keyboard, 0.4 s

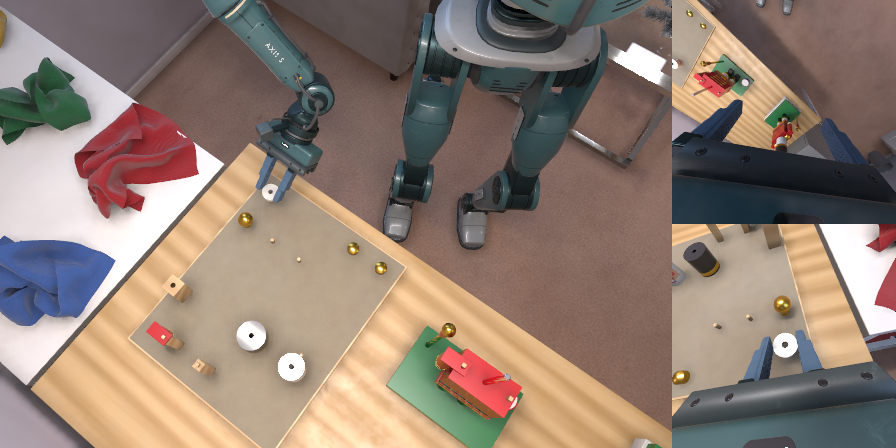R -131 952 414, -43 71 -56, -79 0 61, 33. L 486 451 123, 0 100 0, 99 0 -10, 110. Base. Camera 1767, 0 94 34, 100 0 0

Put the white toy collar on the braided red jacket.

R> d26 r33 s62 q4 x10
